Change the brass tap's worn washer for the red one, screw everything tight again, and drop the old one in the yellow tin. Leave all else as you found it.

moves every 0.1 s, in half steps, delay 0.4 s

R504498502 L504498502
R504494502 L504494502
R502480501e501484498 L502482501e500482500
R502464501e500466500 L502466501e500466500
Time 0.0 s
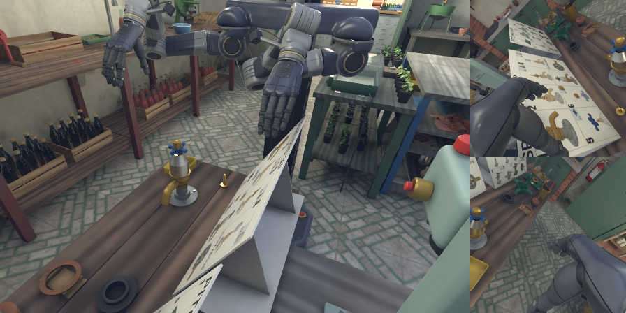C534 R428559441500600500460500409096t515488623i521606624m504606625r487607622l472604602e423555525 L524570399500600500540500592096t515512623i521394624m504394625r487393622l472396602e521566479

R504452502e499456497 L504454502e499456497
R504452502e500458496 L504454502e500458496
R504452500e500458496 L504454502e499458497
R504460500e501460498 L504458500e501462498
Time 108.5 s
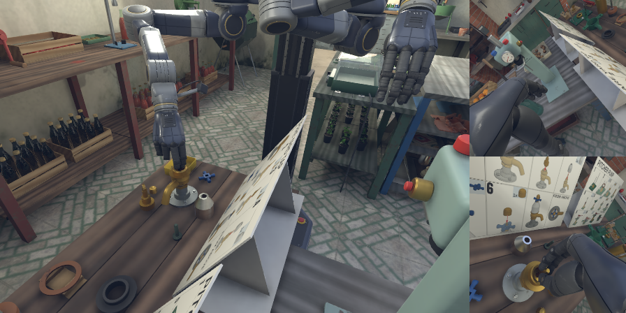C534 R465603398500600500528500404002t516537624i523554625m507554625r490541558l478541552e423532490 L576541382500600500540500591096t515512623i521394624m504394625r487393622l472396602e526513436

R502494501t500497500i500503500m500503500
R502486501t500496500i500505500m500504500
R503478504t500492500i500510500m500510500r500500502l500500502e501482498
R503468504500508500500t500484500i500517500m500517500l500500503
R502464501500516500500t500483500i500519500m500520500r500499506l500499503
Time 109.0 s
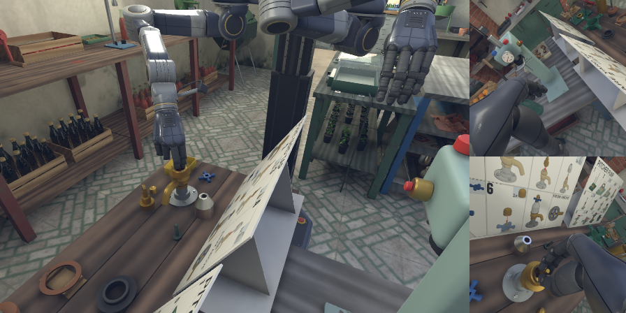C534 R465602397500600500528500404005t515535624i524555625m507555625r490541558l478541552e423531490 L576541382500600500540500591096t515512623i521394624m504394625r487393622l472396602e526513436

R496468496500522500500i500514500l500500503
R485476490500528500500r500499505l500500502
R472488484500530500500l500500502
R458500476500530500500e505494485
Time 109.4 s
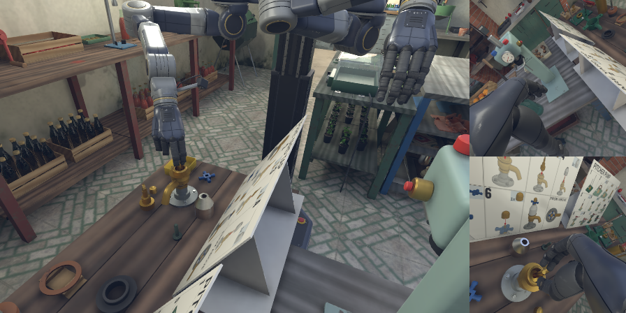C534 R465598398500600500526500403023t515527624i524565625m507565625r490541559l478541554e423528491 L576541382500600500540500591096t515512623i521394624m504394625r487393622l472396602e526513436

R442516468500530500500r500500501l501498502e506506479
R434528462499530502500l501499502e507520472
R440536467499530502500e508524471
R455540475500530500500e508522475
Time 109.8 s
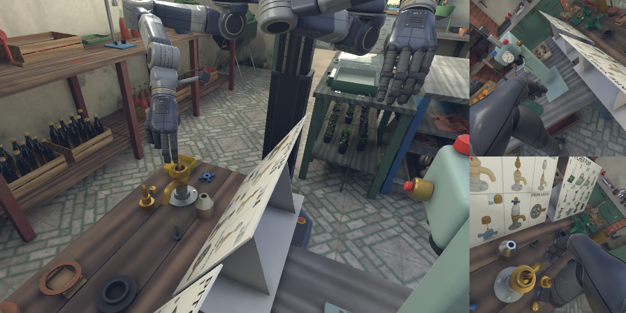C534 R460593395501600500503500400049t515515624i524579625m507579625r490540565l478540557e424523489 L576541382500600500540500591096t515512623i521394624m504394625r487393622l472396602e526513436

R471536483500530500500
R486528493499526502500
R495514497499516502500
hold
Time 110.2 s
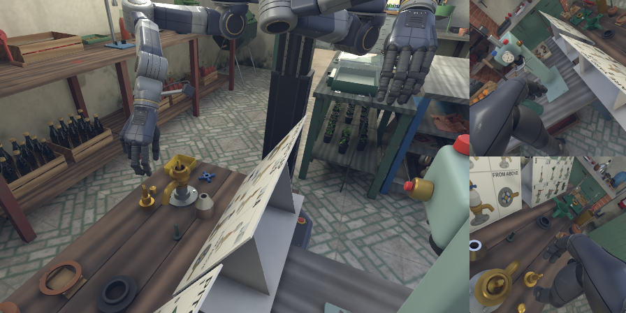C534 R447599388500600500483500401050t515515624i524579625m507579625r490540566l479539559e425526485 L576541382500600500540500591096t515512623i521394624m504394625r487393622l472396602e526513436

hold
hold
R504516502
R504534502
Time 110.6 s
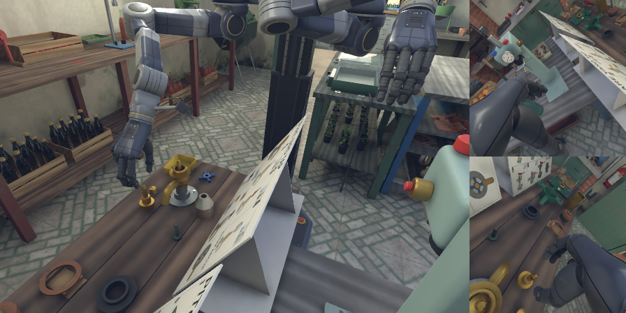C534 R443605385501600500465500406050t515515624i524579625m507579625r490540566l479539559e426529481 L576541382500600500540500591096t515512623i521394624m504394625r487393622l472396602e526513436

R502552501e505528489
R502560501e508530484
R502558501e508536488
R504552502e508538493
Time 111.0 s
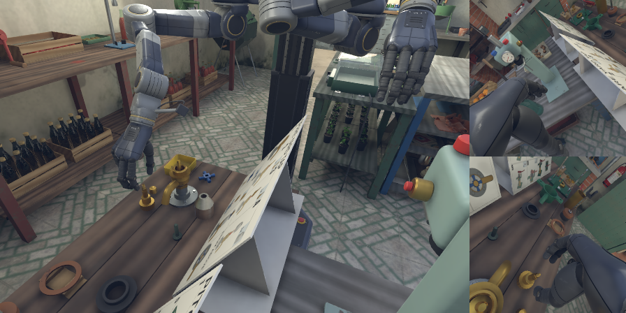C534 R443608385500600500465500406050t515515624i524579625m507579625r490540566l479539559e426531481 L576541382500600500540500591096t515512623i521394624m504394625r487393622l472396602e526513436

R501540503e507528490
R501530503
R504520502
R504514502
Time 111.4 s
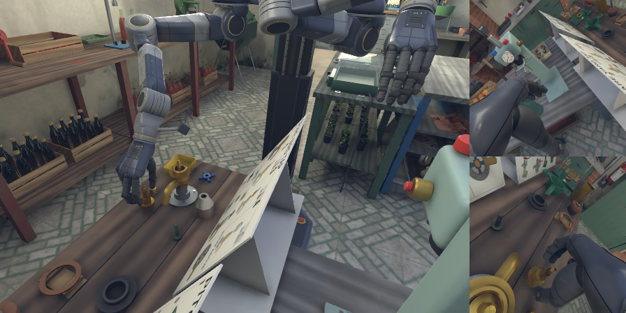C534 R443620385500600500465500406050t515515624i524579625m507579625r490540566l479539559e427537479 L576541382500600500540500591096t515512623i521394624m504394625r487393622l472396602e526513436

R502508501
hold
hold
hold
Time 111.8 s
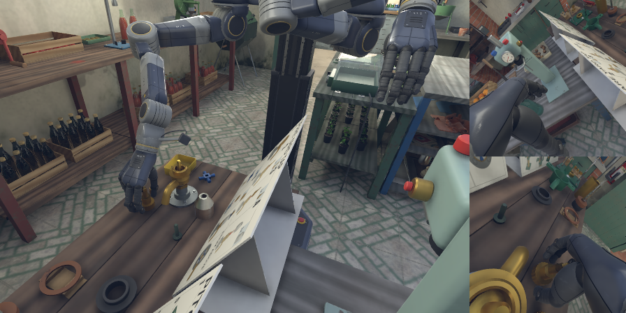C534 R443627385500600500465500406050t515515624i524579625m507579625r490540566l479539559e428542478 L576541382500600500540500591096t515512623i521394624m504394625r487393622l472396602e526513436

hold
Rt500504500i500496500m500496500
Rt500512500i500488500m500488500
Ri500488500
Rt500501500i500499500m500499500
Rt500506499i499500499m499500499r500500499l500500499
Rt501517496i499494498m499495497r500500497l500500497
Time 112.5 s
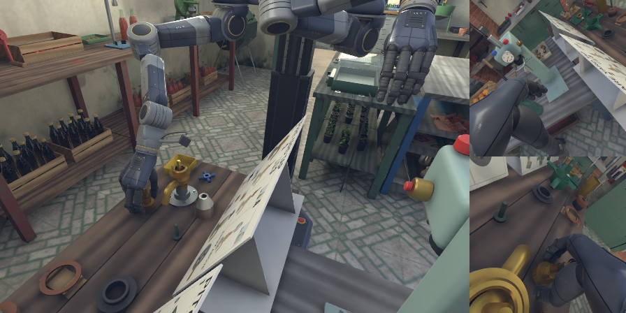C534 R443628385500600500465500406046t515516624i524577625m507577625r490540566l479539559e429543478 L576541382500600500540500591096t515512623i521394624m504394625r487393622l472396602e526513436

Rt502527492i499488497m499489496
Rr500500497
R502496501t503526492i498485496m500487496r500500497l501501498
R502486501t502518496i499488498m500490498l501501498
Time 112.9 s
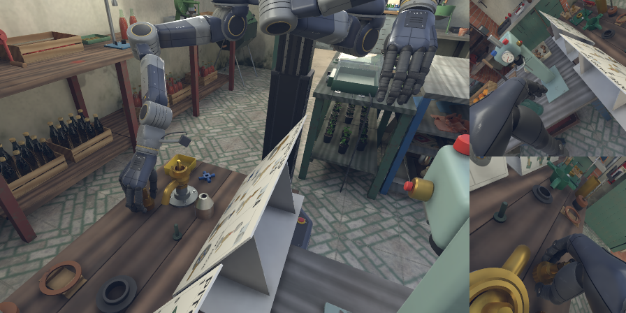C534 R443628385500600500465500406036t515521624i523572625m506572625r490540566l479539559e429543478 L576541382500600500540500591096t515512623i521394624m504394625r487393622l472396602e526513436

R502472501500498500500t501517496i499489498r500500497l501501498
R501458503499484502500t502520494i499488497m500490497r500500497l500500498
R503450504499466502500t502524493i498487497m500489496l500500498
R504444504500454500500t502527491i498486496m500488495r499501497l500500498
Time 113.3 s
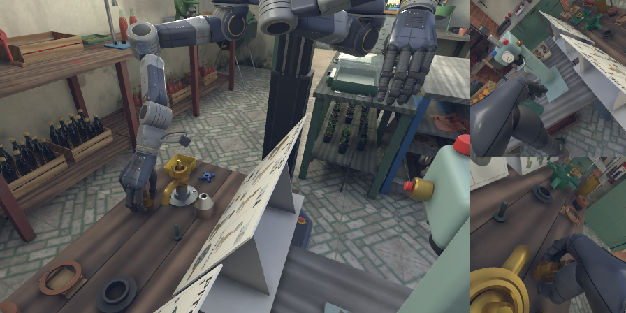C534 R443628385500600500465500406032t515524624i524571625m506571624r491540562l479540556e429543478 L576541382500600500540500591096t515512623i521394624m504394625r487393622l472396602e526513436

R507440504500446500500t502527492l500501498
R511436505500442500500
R518432509500440500500r500501499l500501499
R524432514500438500500e496514512
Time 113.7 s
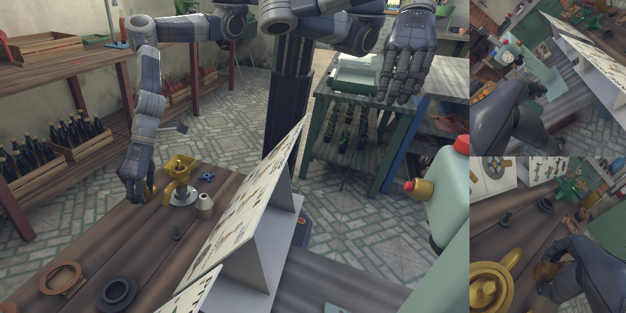C534 R443618385500600500487500401032t515523624i524570625m506570625r491540558l479540553e426536481 L576541382500600500540500591096t515512623i521394624m504394625r487393622l472396602e526513436

R529434517500436500500e500508504
R535440520498436499500m499488496r500502499e504512493
R542446524500438500500e506508483
R545456525500438500500e508504479
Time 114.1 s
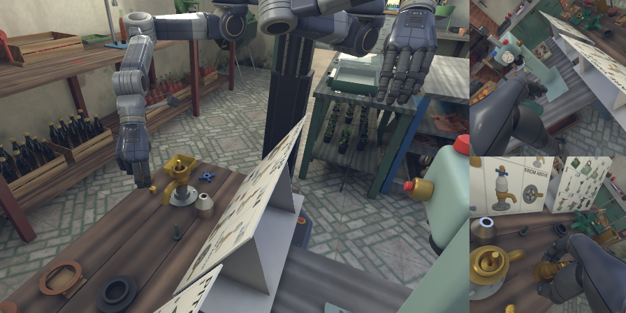C534 R446605386500600500526500403032t515523624i524570625m506570625r490541557l478542551e424536485 L576541382500600500540500591096t515512623i521394624m504394625r487393622l472396602e526513436

R547466526500438500500e511500470
R544478524502438501500e515500461
R540486523502438501500e519504458
R533496519501438498500e523504455
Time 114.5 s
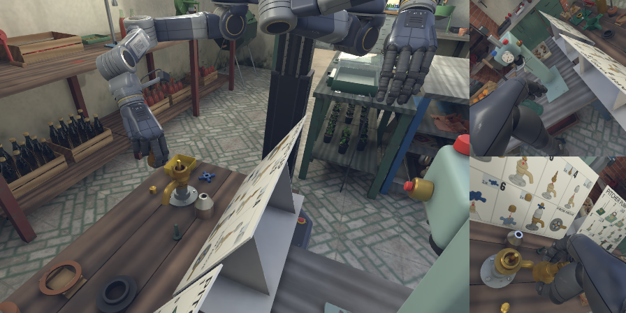C534 R453593391500600499567500426032t515523624i524570625m506570625r490543556l478542551e425537486 L576541382500600500540500591096t515512623i521394624m504394625r487393622l472396602e526513436

R526504515501440498500
R519510512502440501500
R512512506499440502500
R507508504500460500500
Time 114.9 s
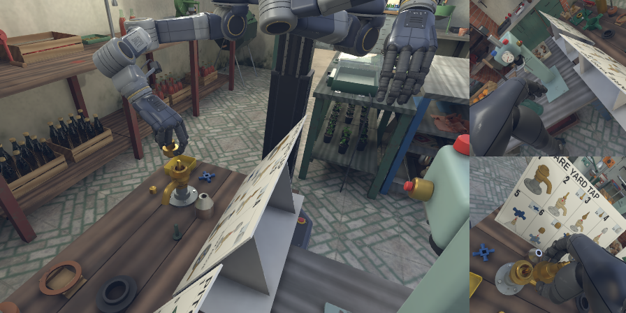C534 R462589396500600500594500465032t515523624i524570625m506570625r490543556l478542551e427538479 L576541382500600500540500591096t515512623i521394624m504394625r487393622l472396602e526513436

R503502504500484500500
hold
hold
R501500503
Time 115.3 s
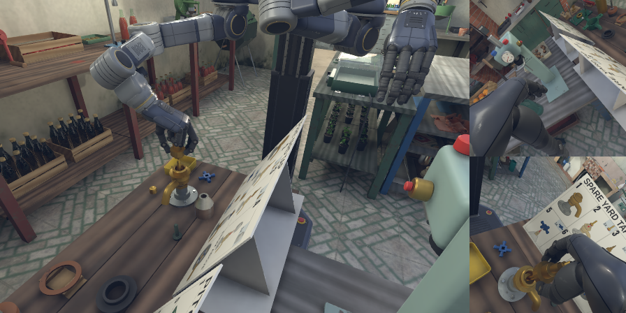C534 R465592397500600500600500508032t515523624i524570625m506570625r490543556l478542551e434539468 L576541382500600500540500591096t515512623i521394624m504394625r487393622l472396602e526513436

R501504503
R501510503
R502512501e504502497
R502514501e504502496
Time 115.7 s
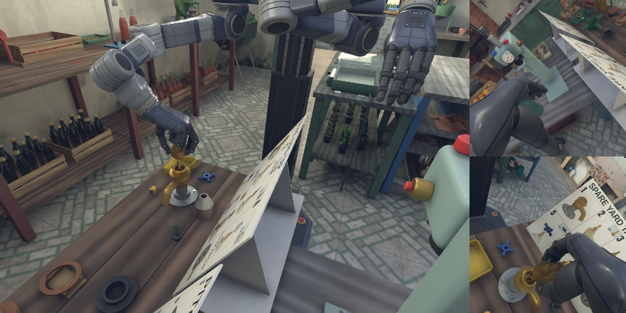C534 R465592398500600500599500512032t515523624i524570625m506570625r490543556l478542551e435539467 L576541382500600500540500591096t515512623i521394624m504394625r487393622l472396602e526513436

R503516504e504506497
R503518504
R502516501
R502514501
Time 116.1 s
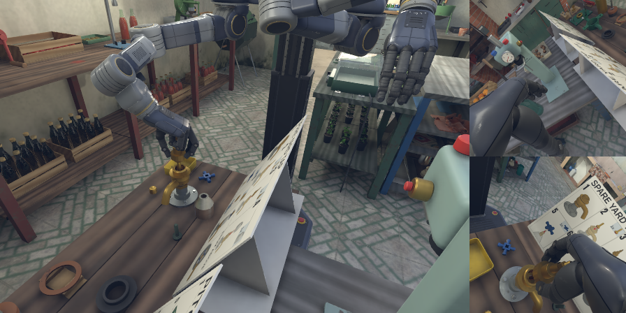C534 R465595398500600500599500512032t515523624i524570625m506570625r490543556l478542551e435540467 L576541382500600500540500591096t515512623i521394624m504394625r487393622l472396602e526513436

R504514502
R503512504
R503508504
hold
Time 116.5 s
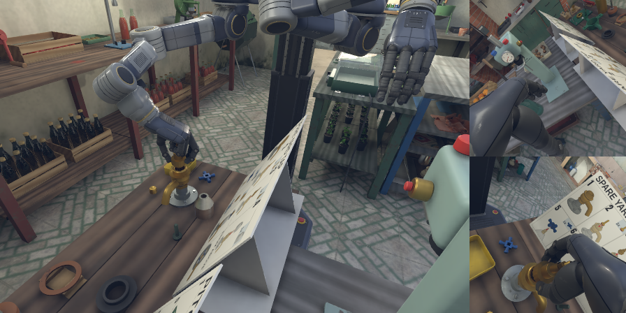C534 R464600398500600500599500512032t515523624i524570625m506570625r490543556l478542551e436543467 L576541382500600500540500591096t515512623i521394624m504394625r487393622l472396602e526513436

hold
R502500501502544501500e477502533
R503500499502586501500
R502500501500600500500e453506588
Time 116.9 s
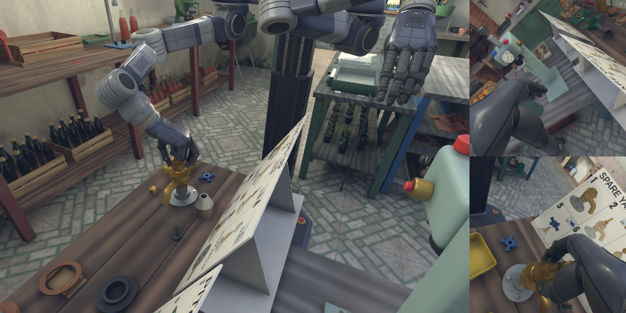C534 R465602398500600500599500512032t515523624i524570625m506570625r490543556l478542551e436544467 L576541382500600500540500591096t515512623i521394624m504394625r487393622l472396602e526513436

R502500501498600499500
R502500501498592499500e471474562
R503498499500582500500e479446541
R503498499500574500500e488432519
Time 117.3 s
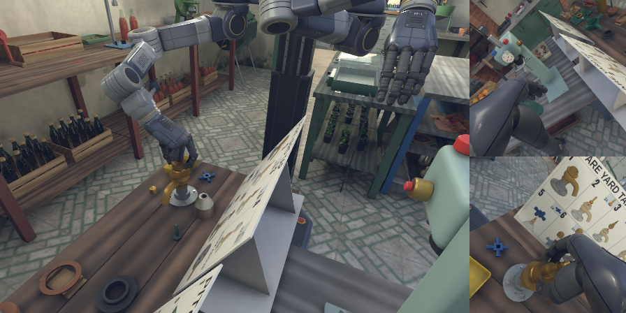C534 R465602398499600501592501462032t515523624i524570625m506570625r490543556l478542551e428544480 L576541382500600500540500591096t515512623i521394624m504394625r487393622l472396602e526513436

R503500499500564500500
R502500501500556500500e504436488
R502500501500552500500e513428475
R502500501500552500500
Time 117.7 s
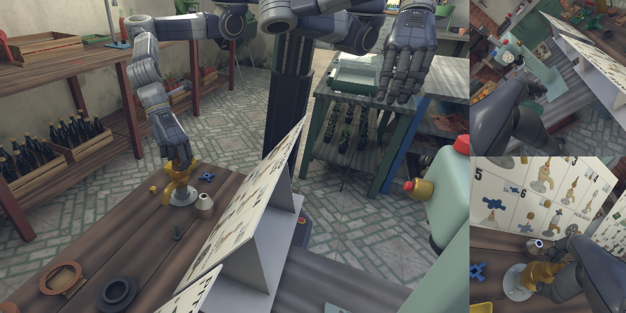C534 R465602398499600501557501418032t514523624i524570625m506570625r490543556l478542551e424538489 L576541382500600500540500591096t515512623i521394624m504394625r487393622l472396602e526513436

R502500501500554500500
R502500501500556500500e511500474
R502500501500560500500t504527491i498486496m500489496
R502500501500576500500
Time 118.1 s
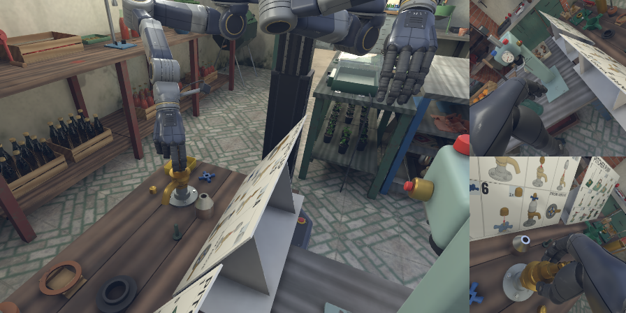C534 R465602398499600500518501402032t514523624i524570625m506570625r490543556l478542551e424522487 L576541382500600500540500591096t515512623i521394624m504394625r487393622l472396602e526513436

R500500500500592500500e529526434
R500500500500600500500
R502500501502602501500e548524419
R502500501502604501500
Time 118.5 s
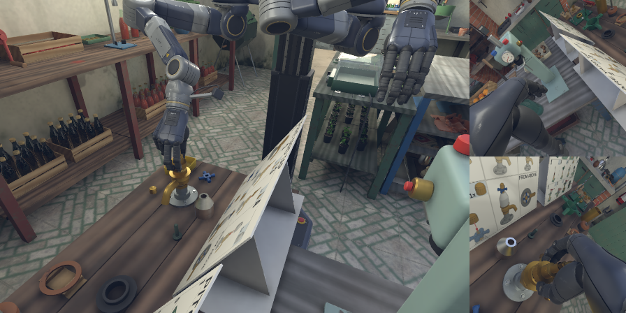C534 R465602398500600500466500406032t514523624i524570625m506570625r490543556l478542551e427523480 L576541382500600500540500591096t515512623i521394624m504394625r487393622l472396602e526513436

R500500500502604501500e557530428
R499500502502602501500
R501500503502602501500e560534443
R501500503502602501500e558528451
